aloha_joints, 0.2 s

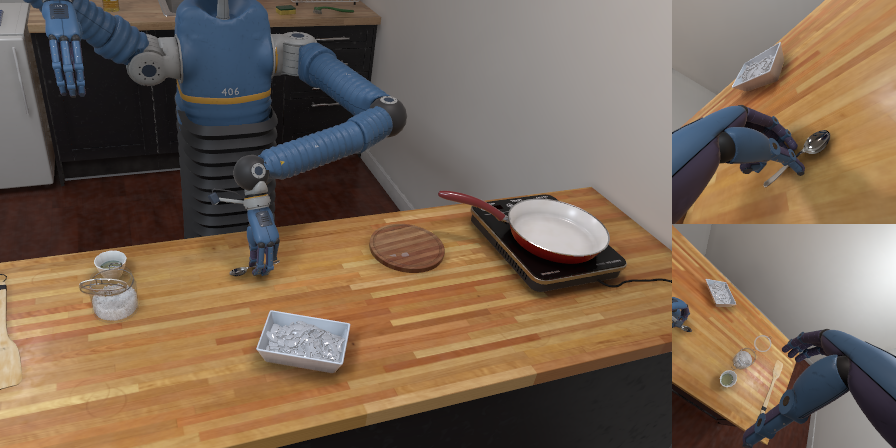R joints -6 131 29 100 -65 63 -150, 659 -433 1363, 0 0 -100, 100 0 0, 116, tips 15 -27 139, 23 111 142, 6 111 142, -11 112 137. L joints 93 18 -92 88 55 -80 89, 823 -83 915, -3 -9 -100, -97 -23 5, 18, tips 15 -25 144, 24 -58 142, 6 -57 142, -9 -31 71. Torso joints 328. Camera 2010 -362 1893, -76 31 -57, 33 94 8
[1.618, 0.307, -1.611, 1.535, 0.967, -1.404, 1.552, 0.15, 0.015, -0.025, 0.144, 0.024, -0.058, 0.142, 0.006, -0.057, 0.142, -0.009, -0.031, 0.071, -0.113, 2.286, 0.505, 1.739, -1.135, 1.092, -2.624, 1.00, 0.015, -0.027, 0.139, 0.023, 0.111, 0.142, 0.006, 0.111, 0.142, -0.011, 0.112, 0.137, 0.328]

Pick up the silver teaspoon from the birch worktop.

[1.616, 0.307, -1.611, 1.534, 0.968, -1.404, 1.551, 0.06, 0.015, -0.029, 0.143, 0.024, -0.053, 0.142, 0.007, -0.053, 0.142, -0.009, -0.031, 0.071, -0.113, 2.286, 0.505, 1.738, -1.135, 1.092, -2.625, 1.00, 0.015, -0.027, 0.139, 0.023, 0.111, 0.142, 0.006, 0.111, 0.142, -0.011, 0.111, 0.137, 0.328]
